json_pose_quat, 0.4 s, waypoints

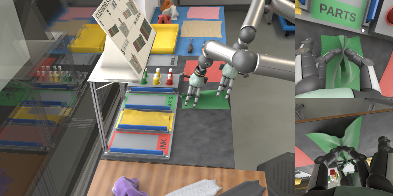R 517 74 84, 29 15 -94, -18 98 10, 0, tips 0 -13 146, 23 89 139, 0 3 148, -23 90 139. L 681 112 44, 35 1 -94, 30 -95 10, 2, tips 0 9 143, 23 -81 144, 0 -11 145, -23 -81 144. Base. Camera 339 1569 1097, 30 -76 -58, -94 -33 -7
{"right": {"position": [0.517, 0.074, 0.084], "rotation": [0.153, -0.079, 0.983, 0.065], "gripper": 0.000, "thumb": [0.000, -0.013, 0.146], "index": [0.023, 0.089, 0.139], "middle": [0.000, 0.003, 0.148], "ring": [-0.023, 0.090, 0.139]}, "left": {"position": [0.681, 0.112, 0.044], "rotation": [0.024, 0.972, 0.159, 0.174], "gripper": 0.002, "thumb": [0.000, 0.009, 0.143], "index": [0.023, -0.081, 0.144], "middle": [0.000, -0.011, 0.145], "ring": [-0.023, -0.081, 0.144]}, "base": [0.000, 0.000, 0.000]}

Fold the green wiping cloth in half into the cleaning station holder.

{"right": {"position": [0.516, 0.077, 0.114], "rotation": [0.190, -0.069, 0.975, 0.088], "thumb": [0.000, -0.006, 0.143], "middle": [0.000, -0.006, 0.144], "ring": [-0.023, 0.094, 0.136]}, "left": {"position": [0.682, 0.112, 0.068], "rotation": [0.095, 0.955, 0.162, 0.231], "gripper": 0.000, "thumb": [0.000, 0.007, 0.143], "index": [0.023, -0.088, 0.140], "middle": [0.000, -0.010, 0.145], "ring": [-0.023, -0.088, 0.140]}}
